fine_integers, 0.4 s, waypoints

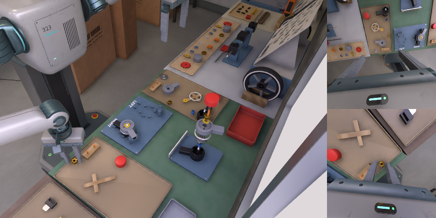R 423 -292 826, 0 0 -100, -80 -60 0, 34. L 498 256 1134, 0 0 -100, 0 -100 0, 128. Base. Camera 941 -518 1642, -35 58 -74, 83 55 4
42289,-29215,82577,-28114,14008,28,3381,49834,25569,113423,31412,18,-32,12800,0,0,0

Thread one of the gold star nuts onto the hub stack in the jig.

42294,-29174,82476,-28053,14129,38,1481,49836,25551,113428,31404,17,-38,12800,-2,2,2
